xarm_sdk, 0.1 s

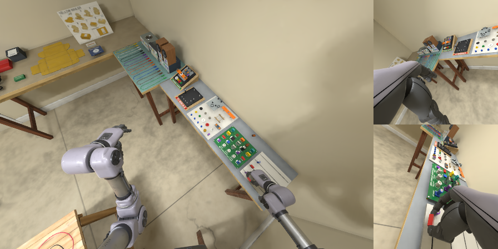R 215 -415 59, -5 -2 -100, 98 20 -5, 11, tips 14 28 124, 22 63 126, 5 45 63, -12 43 56, -28 40 51. L 427 264 373, 6 6 -100, -99 15 -5, 96, tips 15 12 123, 26 -105 124, 5 -106 125, -16 -106 122, -40 -102 103. Base. Head -6 64. Camera 221 -6 930, 43 -4 -90, -10 -100 0
right.set_servo_cartesian([214.6, -415.3, 58.7, -176.9, 0.3, 101.3])
right.set_gripper_position(97)
right.move_thumb(13.7, 28.2, 124.1)
right.move_index(21.9, 63.1, 125.6)
right.move_middle(5.0, 45.2, 62.6)
right.move_ring(-11.8, 42.9, 55.7)
right.move_little(-27.7, 40.0, 51.0)
left.set_servo_cartesian([427.5, 264.4, 373.2, -176.9, 4.0, -98.6])
left.set_gripper_position(850)
left.move_thumb(15.0, 12.2, 123.0)
left.move_index(25.9, -105.4, 124.4)
left.move_middle(5.0, -106.2, 125.3)
left.move_ring(-16.1, -106.3, 121.7)
left.move_little(-39.7, -101.9, 103.2)
base.move(0.0, 0.0, 0.0)
head.move(-5.7, 64.3)

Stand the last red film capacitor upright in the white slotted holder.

right.set_servo_cartesian([204.8, -431.2, 58.9, -175.6, -8.5, 102.7])
right.set_gripper_position(0)
right.move_thumb(16.7, 41.2, 121.1)
right.move_index(20.9, 51.1, 121.6)
right.move_middle(5.0, 44.5, 62.8)
right.move_ring(-11.6, 42.2, 56.1)
right.move_little(-27.3, 39.2, 51.7)
left.set_servo_cartesian([427.5, 264.6, 373.3, -176.8, 4.1, -98.6])
left.move_thumb(15.0, 11.9, 123.1)
left.move_little(-39.5, -102.2, 103.5)
